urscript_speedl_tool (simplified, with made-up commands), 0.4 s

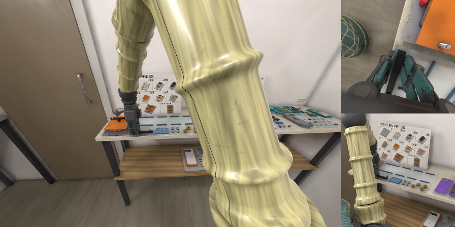R -208 403 538, 0 100 0, -5 0 100, 26. Base. Head -35 28. Camera 432, 0 48 88, 100 0 0

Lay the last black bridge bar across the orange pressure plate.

speedl(in_tool([0.001, -0.002, 0.002, -0.02, 0.00, 0.00]), a=5)
rq_move(231)
set_base([0.000, 0.000, 0.000])
set_head([0.00, 0.00])
